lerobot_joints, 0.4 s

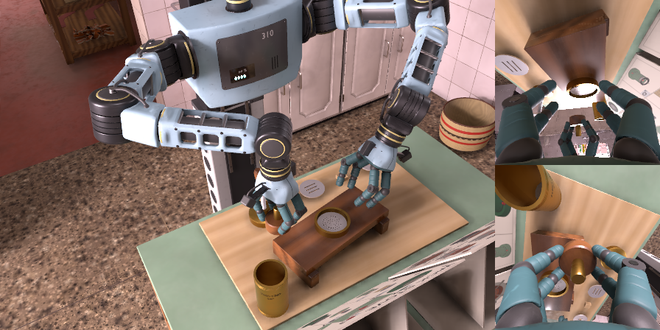R joints 104 39 -104 97 -80 84 37, 489 -153 142, 0 0 -100, -95 -32 0, 38, tips 19 -26 131, 19 28 131, -19 28 131, -19 -27 131. L joints 105 37 -115 95 -54 48 35, 503 40 128, 2 -55 -84, 99 -8 8, 59, tips 19 37 131, 19 -38 131, -19 -37 131, -19 38 131. Torso joints 704. Base. Camera 1071 -458 882, -69 29 -66, 46 89 -8
{"right_j1.pos": 103.8, "right_j2.pos": 39.2, "right_j3.pos": -103.7, "right_j4.pos": 97.2, "right_j5.pos": -80.0, "right_j6.pos": 84.1, "right_j7.pos": 37.5, "right_grip.pos": 34, "right_thumb_x.pos": 19.0, "right_thumb_y.pos": -26.4, "right_thumb_z.pos": 130.5, "right_index_x.pos": 18.6, "right_index_y.pos": 27.7, "right_index_z.pos": 131.1, "right_middle_x.pos": -18.6, "right_middle_y.pos": 28.0, "right_middle_z.pos": 130.7, "right_ring_x.pos": -18.6, "right_ring_y.pos": -27.0, "right_ring_z.pos": 130.9, "left_j1.pos": 105.5, "left_j2.pos": 37.1, "left_j3.pos": -115.0, "left_j4.pos": 95.2, "left_j5.pos": -54.5, "left_j6.pos": 47.8, "left_j7.pos": 35.2, "left_grip.pos": 53, "left_thumb_x.pos": 18.9, "left_thumb_y.pos": 37.5, "left_thumb_z.pos": 130.5, "left_index_x.pos": 18.6, "left_index_y.pos": -37.6, "left_index_z.pos": 131.0, "left_middle_x.pos": -18.6, "left_middle_y.pos": -37.5, "left_middle_z.pos": 130.7, "left_ring_x.pos": -18.6, "left_ring_y.pos": 37.8, "left_ring_z.pos": 130.8, "t1.pos": 704.2, "forward.pos": 0.0, "left.pos": 0.0, "turn_left.pos": 0.0}

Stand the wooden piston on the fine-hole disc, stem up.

{"right_j1.pos": 100.0, "right_j2.pos": 20.7, "right_j3.pos": -99.6, "right_j4.pos": 82.5, "right_j5.pos": -80.1, "right_j6.pos": 85.2, "right_j7.pos": -11.7, "right_grip.pos": 21, "right_thumb_x.pos": 18.6, "right_thumb_y.pos": -16.1, "right_thumb_z.pos": 128.0, "right_index_x.pos": 18.6, "right_index_y.pos": 10.6, "right_index_z.pos": 126.4, "right_middle_x.pos": -18.6, "right_middle_y.pos": 11.3, "right_middle_z.pos": 126.0, "right_ring_x.pos": -18.6, "right_ring_y.pos": -11.2, "right_ring_z.pos": 126.4, "left_j1.pos": 98.8, "left_j2.pos": 49.1, "left_j3.pos": -115.2, "left_j4.pos": 102.1, "left_j5.pos": -51.8, "left_j6.pos": 35.2, "left_j7.pos": 37.6, "left_grip.pos": 53, "left_thumb_x.pos": 19.0, "left_thumb_y.pos": 37.7, "left_thumb_z.pos": 130.5, "left_index_x.pos": 18.6, "left_index_y.pos": -37.2, "left_index_z.pos": 131.0, "left_middle_x.pos": -18.6, "left_middle_y.pos": -37.4, "left_middle_z.pos": 130.7, "left_ring_x.pos": -18.6, "left_ring_y.pos": 37.5, "left_ring_z.pos": 130.8, "t1.pos": 705.6, "forward.pos": 0.0, "left.pos": 0.0, "turn_left.pos": 0.0}
